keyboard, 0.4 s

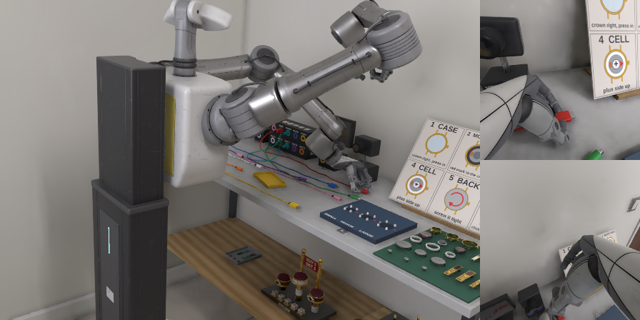R 434 259 1648, 6 81 58, 99 0 -10, 22, tips 15 24 122, 17 77 124, 7 47 80, -11 44 71. L 467 651 1663, 36 81 -46, -79 0 -61, 6, tips 17 -34 122, 18 -66 124, 7 -47 78, -11 -44 70. Base. Camera 655, 2 32 95, 100 -6 0

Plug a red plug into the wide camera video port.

L> a1 r9 x6 thumb 0 3 1 index 0 -3 1 middle 0 0 -4 ring 0 0 -3
